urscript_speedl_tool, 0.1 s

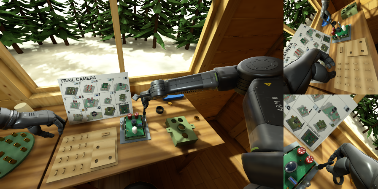R 22 453 424, 0 100 -1, -40 1 92, 1, tips 13 35 124, 16 57 126, 7 45 63, -10 43 56, -22 42 51. L -362 394 210, -1 100 0, -73 -1 -68, 13, tips 15 -33 125, 24 -61 126, 7 -61 126, -10 -41 66, -22 -39 59. Base. Camera 567, 1 65 76, 100 -1 0

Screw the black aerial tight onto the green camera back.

speedl(in_tool([0.006, 0.002, 0.008, 0.02, 0.01, 2.10]), a=5) # right
rq_move(254) # right
set_thumb([0.000, 0.000, 0.000]) # right
set_index([0.000, 0.000, 0.000]) # right
set_middle([0.000, 0.000, 0.000]) # right
set_ring([0.000, 0.000, 0.000]) # right
set_little([0.000, 0.000, 0.000]) # right
speedl(in_tool([0.000, 0.000, 0.000, 0.00, 0.00, 0.00]), a=5) # left
rq_move(223) # left
set_thumb([0.000, 0.000, 0.000]) # left
set_index([0.000, 0.000, 0.000]) # left
set_middle([0.000, 0.000, 0.000]) # left
set_ring([0.000, 0.000, 0.000]) # left
set_little([0.000, 0.000, 0.000]) # left
set_base([0.000, 0.000, 0.00])
